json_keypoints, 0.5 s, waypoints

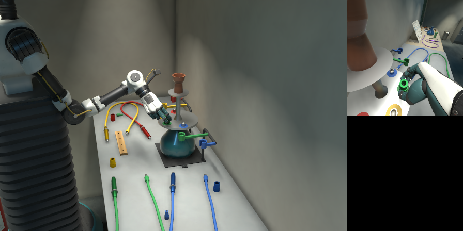R 525 -377 220, 53 -11 -84, -22 -98 -1, 27, tips 15 25 124, 25 66 126, 6 68 126, -10 43 56, -22 42 51. Base. Camera -152 -1603 922, 45 77 -44, 87 -50 1
{"arm": {"points": [462.0, -363.7, 321.2, 530.3, -353.8, 220.2, 520.1, -400.0, 219.9], "thumb": [15.0, 25.0, 124.4], "index": [24.9, 66.1, 125.9], "middle": [6.4, 68.4, 125.6], "ring": [-10.1, 42.6, 55.8], "little": [-21.9, 42.0, 50.8]}, "base": [0.0, 0.0, 0.000]}

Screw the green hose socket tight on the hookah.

{"arm": {"points": [474.6, -420.5, 322.9, 509.8, -360.5, 222.3, 539.9, -396.9, 222.2], "thumb": [15.1, 26.0, 124.4], "index": [23.9, 68.1, 125.9], "middle": [6.4, 67.4, 125.6], "ring": [-10.1, 40.6, 61.8], "little": [-20.9, 38.9, 58.2]}}
